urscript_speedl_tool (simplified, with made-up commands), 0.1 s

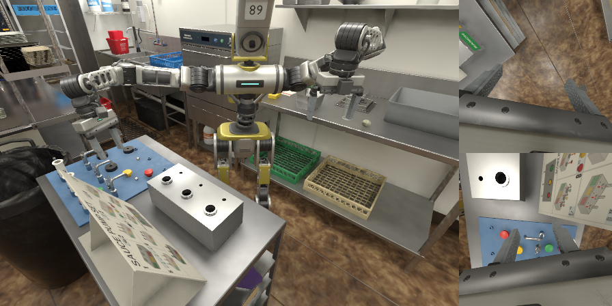R -383 393 606, 23 97 -10, -41 0 -91, 58. L 301 274 617, 0 100 0, 100 0 5, 110. Base. Camera 646, 0 55 83, 100 0 0

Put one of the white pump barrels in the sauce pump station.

right: speedl(in_tool([-0.097, 0.081, 0.055, -0.19, 0.09, 0.69]), a=5)
right: rq_move(122)
left: speedl(in_tool([0.000, 0.000, 0.000, 0.00, 0.00, 0.00]), a=5)
left: rq_move(0)
set_base([0.000, 0.000, 0.00])
